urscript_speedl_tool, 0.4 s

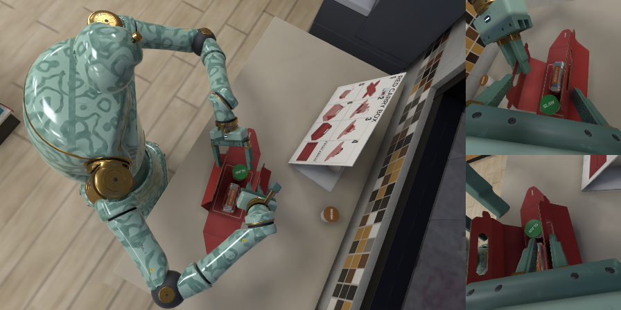R 182 1034 243, 5 76 65, 95 16 -25, 22. L 116 1007 313, 23 65 -73, -82 54 22, 103. Base. Camera 1180, 11 94 32, 99 -11 0

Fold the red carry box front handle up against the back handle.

speedl(in_tool([-0.001, -0.004, 0.001, -0.03, -0.01, -0.02]), a=5) # right
rq_move(204) # right
speedl(in_tool([-0.001, -0.012, 0.000, 0.02, -0.02, 0.01]), a=5) # left
rq_move(13) # left
set_base([0.000, 0.000, 0.000])
